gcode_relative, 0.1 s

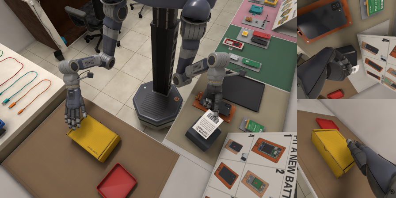R 587 -153 933, 10 22 -97, 92 36 18, 29, tips 55 104 74, 27 144 97, 4 153 102, -17 145 97, -40 123 85. L 378 436 1000, 95 23 -20, 23 -9 97, 0, tips 16 -40 124, 24 -51 125, 7 -50 125, -10 -43 56, -22 -41 51. Base. Camera 745 314 1639, -44 -25 -86, -42 91 -5

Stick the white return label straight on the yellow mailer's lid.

T1 G91 G1 X-8.2 Y-3.8 Z3.3 A-0.6 B2.5 C-2.8 S29.2
T2 G91 G1 X12.2 Y-17.3 Z0.1 A0.0 B-0.5 C-2.0 S0.0
